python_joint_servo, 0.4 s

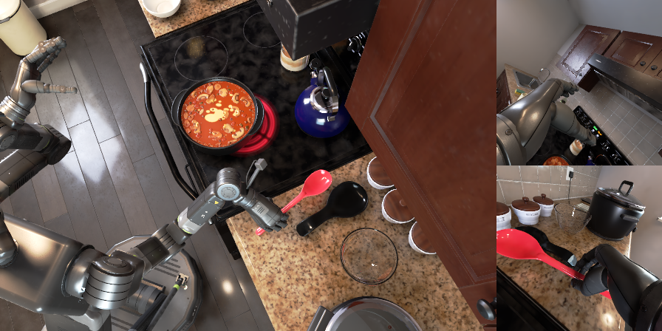R joints 25 -1 30 110 -58 -96 71, 370 -530 65, 26 -30 -92, -51 -85 13, 11, tips 15 32 125, 21 59 126, 5 58 125, -12 59 121, -28 57 109. L joints 61 -5 -21 136 0 -94 90, 416 23 526, 60 -80 -2, -76 -56 -33, 96, tips 15 12 123, 21 -106 124, 4 -106 125, -13 -107 122, -28 -104 102. Torso joints 373. Camera 47 -604 1344, 32 16 -93, 35 -94 -4
right.servo_j([0.433, -0.021, 0.530, 1.912, -1.008, -1.678, 1.245])
right.gripper.move(0.011)
right.move_thumb(0.015, 0.032, 0.125)
right.move_index(0.021, 0.059, 0.126)
right.move_middle(0.005, 0.058, 0.125)
right.move_ring(-0.012, 0.059, 0.121)
right.move_little(-0.028, 0.057, 0.109)
left.servo_j([1.059, -0.091, -0.363, 2.375, 0.002, -1.646, 1.563])
left.gripper.move(0.096)
left.move_thumb(0.015, 0.012, 0.123)
left.move_index(0.021, -0.106, 0.124)
left.move_middle(0.004, -0.106, 0.125)
left.move_ring(-0.013, -0.107, 0.122)
left.move_little(-0.028, -0.104, 0.102)
torso.move(0.373)

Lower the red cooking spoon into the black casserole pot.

right.servo_j([0.407, -0.019, 0.447, 1.964, -1.009, -1.685, 1.232])
right.gripper.move(0.000)
right.move_thumb(0.016, 0.047, 0.120)
right.move_index(0.020, 0.049, 0.122)
right.move_middle(0.005, 0.054, 0.123)
right.move_little(-0.027, 0.057, 0.109)
left.servo_j([1.057, -0.091, -0.363, 2.376, 0.002, -1.645, 1.563])
